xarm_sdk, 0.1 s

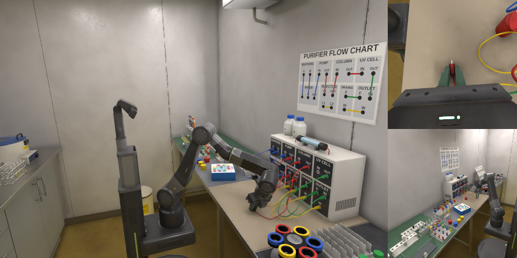R 430 -279 16, -3 50 -87, 100 7 0, 13. Base. Camera -123 -1185 683, 27 93 -23, 96 -29 -4
arm.set_servo_cartesian([430.0, -279.1, 15.7, 179.8, -30.0, 94.0])
arm.set_gripper_position(99)
base.move(0.0, 0.0, 0.0)

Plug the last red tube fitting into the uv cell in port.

arm.set_servo_cartesian([429.9, -279.1, 27.3, 179.8, -30.0, 94.0])
arm.set_gripper_position(0)
base.move(0.1, 0.1, 0.0)
